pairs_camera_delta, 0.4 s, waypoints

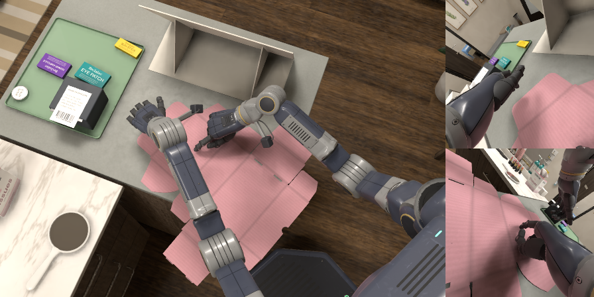R -18 -20 1298, -19 38 91, -96 14 -26, 0, tips 33 78 94, 29 112 120, 6 40 64, -10 37 58, -22 37 54. L -189 -63 1250, -3 31 95, 61 76 -22, 0, tips 63 -97 80, 23 -82 107, 5 -87 113, -13 -80 106, -32 -71 93. Base. Camera 2096, 0 -34 -94

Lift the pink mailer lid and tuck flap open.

R: position x=+3 y=+5 z=+14 rotation rx=+0.8 ry=+3.3 rz=-1.2 index index_x=-4 index_y=-26 index_z=+7 middle middle_x=+0 middle_y=+0 middle_z=+0 ring ring_x=+0 ring_y=+0 ring_z=+0 little little_x=+0 little_y=+0 little_z=+0 | L: position x=+3 y=-10 z=+21 rotation rx=-0.1 ry=+0.1 rz=+0.0 thumb thumb_x=+1 thumb_y=+1 thumb_z=+0 index index_x=+0 index_y=+2 index_z=-1 middle middle_x=+0 middle_y=+3 middle_z=-2 ring ring_x=+0 ring_y=+1 ring_z=-1 little little_x=+0 little_y=+2 little_z=-1 | base forward=+0 left=+0 turn_left=+0.0
